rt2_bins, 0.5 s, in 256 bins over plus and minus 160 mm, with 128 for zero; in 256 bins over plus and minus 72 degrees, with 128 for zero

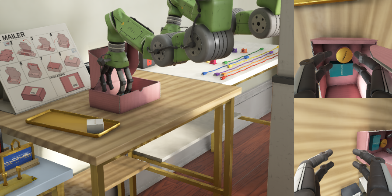R 571 -240 899, 0 34 -94, 2 94 34, 49, tips 18 -33 146, 18 32 147, -18 33 146, -18 -33 146. L 576 63 847, 11 0 -99, 99 -1 11, 54, tips 19 35 147, 18 -35 147, -18 -36 147, -18 35 147. Base. Camera -559 1241 1316, 61 -73 -29, -77 -63 -3

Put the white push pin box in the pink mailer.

0 127 128 128 128 128 128 154 128 128 128 128 128 128 128 128 128 128 128 128 84 174 157 128 130 131 143 128 128 128 128 128 128 128 128 128 128 128 128 128 128 128
